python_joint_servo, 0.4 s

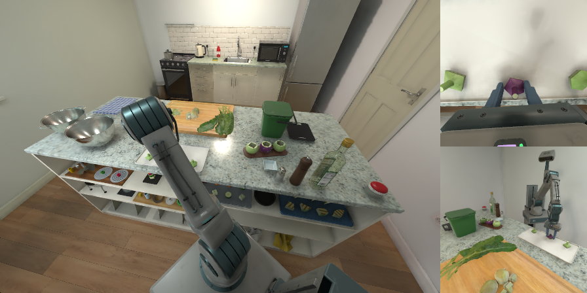R joints -2 38 -17 95 14 50 30, 595 -96 23, -1 0 -100, -77 -63 1, 44. Torso joints 530. Base. Head -45 42. Camera -17 91 638, 53 -52 -67, -70 -71 0
arm.servo_j([-0.038, 0.665, -0.304, 1.655, 0.242, 0.868, 0.522])
arm.gripper.move(0.044)
torso.move(0.530)
base.move(0.000, 0.000, 0.000)
head.move(-0.778, 0.730)

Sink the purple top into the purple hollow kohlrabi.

arm.servo_j([-0.005, 0.578, -0.333, 1.679, 0.222, 0.930, 0.506])
arm.gripper.move(0.043)
